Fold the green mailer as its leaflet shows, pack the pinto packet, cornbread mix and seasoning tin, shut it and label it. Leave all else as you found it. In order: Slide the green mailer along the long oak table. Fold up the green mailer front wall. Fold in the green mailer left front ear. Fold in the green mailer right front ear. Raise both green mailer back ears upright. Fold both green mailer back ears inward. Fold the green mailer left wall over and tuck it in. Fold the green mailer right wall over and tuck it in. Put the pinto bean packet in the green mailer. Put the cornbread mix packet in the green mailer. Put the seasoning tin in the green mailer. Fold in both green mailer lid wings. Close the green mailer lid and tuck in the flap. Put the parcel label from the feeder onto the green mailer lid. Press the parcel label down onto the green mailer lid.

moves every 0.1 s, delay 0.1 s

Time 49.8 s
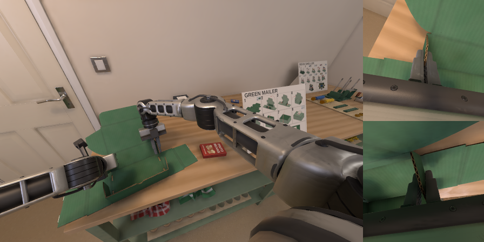C535 R473613343519591464589500545003e521546324 L423608325469572562589500545002e389550243 E471535

L500502500500500500515
hold
hold
hold
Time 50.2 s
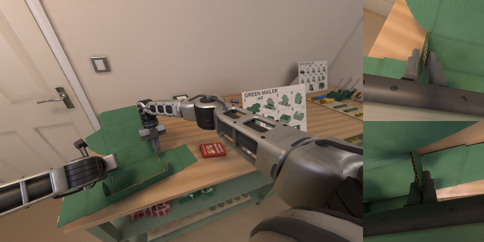C535 R473613343519591464589500545003e521546324 L423608325469572562589500545017e389551243 E471535

L501498499
L504491493
R500501500 L505483485
R501502500505500503500 L499478476
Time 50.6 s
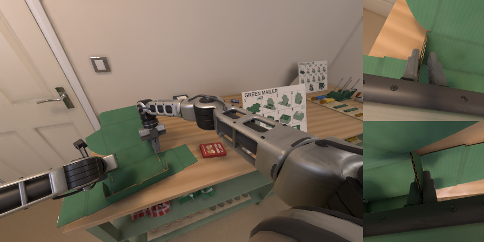C535 R473613343519591463589500545003e521546324 L424605323469572562589500545017e388549242 E471535

R501504499511500506500 L489480470
R502505498514501507500 L474490467502499495500
R502505497515501508500 L462501468504498488494
R502506497516500508500 L462512472506496478500
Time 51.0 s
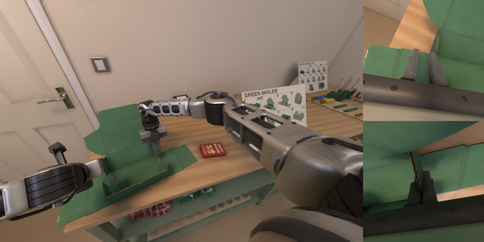C535 R473614342511597478589500545003e534543328 L416599310473573563589494546017e378545222 E471535

R502506497516500508500e524490505 L470517477507495469497
R502507498515500508500e522492503 L473519478505494466500
R502507498514500508500 L474517478504495466500
R501506499511500506500 L480512484503496473500
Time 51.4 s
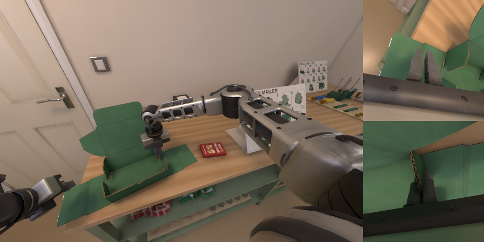C535 R474616341499600502589500545003e544540329 L403607299502574568572452550006e376543196 E471535

R501505499508500504500 L485508490501497481500
R501505499506500503500 L488507491499498485500
R501505499506500503500 L489507491499498485503
R501505499508500504500 L489508490499498485494
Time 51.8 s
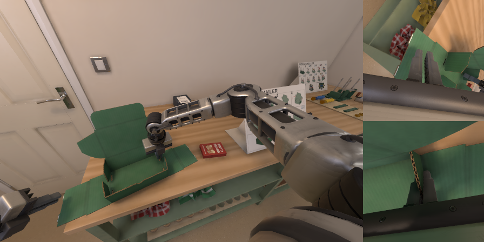C535 R474617340492598517589500545003e547540329 L395611293521569569550432553007e376542190 E471535

R501506499510500505500 L488508490498498484500e503510491
R501505500508500504500 L491505492499499487500
R501504500 L497502496
L500500500
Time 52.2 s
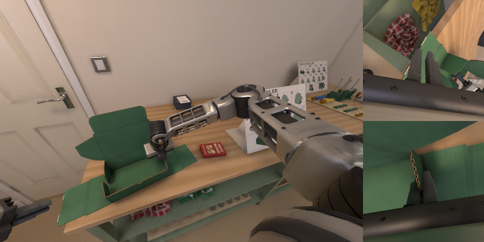C535 R474618340486595527589500545003e549540329 L391613290532565569536425555000e377545188 E471535

R500503500500500500500
hold
hold
hold
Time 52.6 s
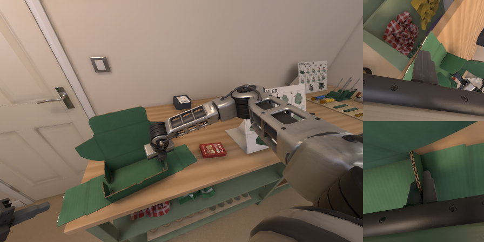C535 R474618340486595528589500545003e549540329 L391613290532566569537425555000e377545188 E471535

R501502501498500503500
R501502501496500507500
R501502501495500508500 L500500500
R501502501495500508500
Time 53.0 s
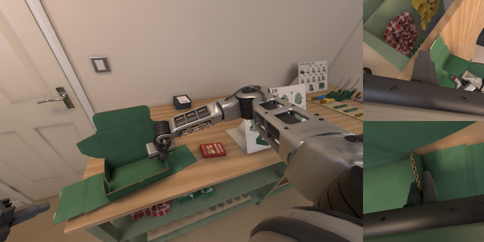C535 R474618340478595523589509545003e554541329 L391613290532566569537425555000e377545188 E471535

R501502501496500508500
R501502501496500507500 L502500500
R501502501497501504500 L511500505
R501502500499501502500 L520500511
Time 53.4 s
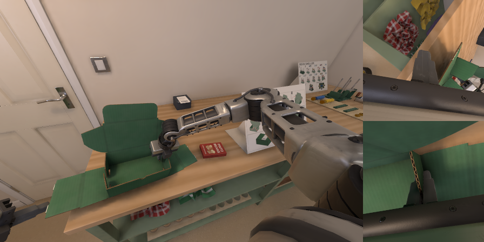C535 R475618340469593519587520544003e560542328 L393613290532566569537425555000e377545188 E471535

L524500513
L523499512
L516493508
L508485504
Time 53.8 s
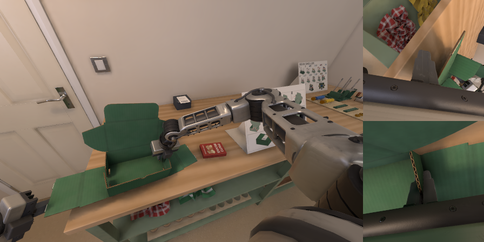C535 R475618340468593519587521544003e560542328 L402612295532566569537425555000e376545193 E471535

R500502501501500497500 L506480503
R500502501502500494500 L509479505
R500502500503500493500 L513482507500500499500
R500502500504500492500 L516485509
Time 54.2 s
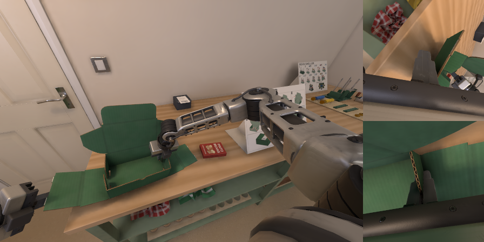C535 R475618340474594521588514545003e557542329 L406603297532565569536425555000e376542193 E471535

R500503500505500490500 L519490510
R500503500505500490500 L520494511500500500515e498497515
R500505500503500493500 L521492512
R500507501 L520489514500500500540
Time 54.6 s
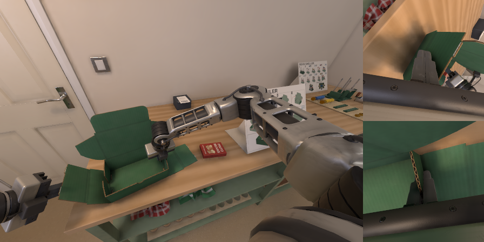C535 R474618340485595528589501545003e550541329 L416598303532565569536425555029e375541199 E471535

R501510501 L515495514500500500540
R501512501 L511503514500500500523
L518512516
L527516518
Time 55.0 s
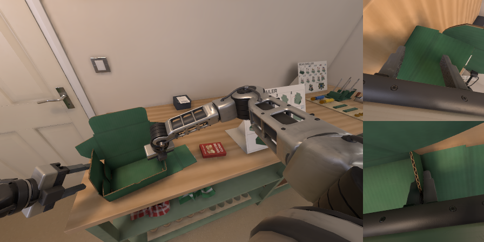C535 R474619340485594529589500545003e549541330 L424600309532565569536425555063e375544208 E471535

L525512516499501504500
L517506513498503510497
L513504512495509521500
R501510501 L509505512493513530500
